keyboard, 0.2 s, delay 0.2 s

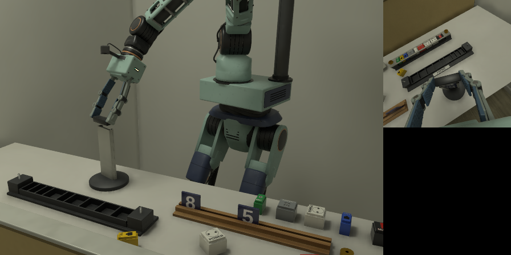R -250 300 1006, -39 81 -44, -74 2 67, 67. Base. Camera 515, 0 32 95, 100 0 0

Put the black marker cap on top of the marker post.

> w1 x9
